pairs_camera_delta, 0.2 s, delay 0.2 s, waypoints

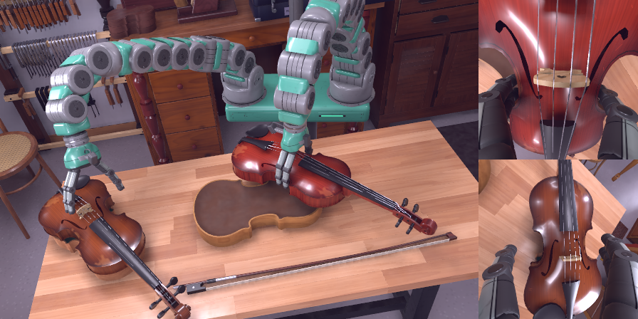R -385 99 1155, 20 93 29, -70 35 -63, 126, tips 0 -75 145, 12 74 147, -12 73 147. L 161 23 1224, 11 73 67, 62 -58 53, 116, tips 0 67 146, 12 -66 147, -12 -67 147. Camera 969, -11 -73 -67

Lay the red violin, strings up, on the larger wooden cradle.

R: position x=+0 y=+0 z=+0 thumb thumb_x=+0 thumb_y=+1 thumb_z=+0 index index_x=+0 index_y=+0 index_z=+0 middle middle_x=+0 middle_y=+0 middle_z=+0 | L: position x=-38 y=+16 z=-11 rotation rx=-2.1 ry=-12.4 rz=-11.5 grip=-15 thumb thumb_x=+0 thumb_y=-27 thumb_z=+3 index index_x=+0 index_y=+22 index_z=+3 middle middle_x=+0 middle_y=+23 middle_z=+3
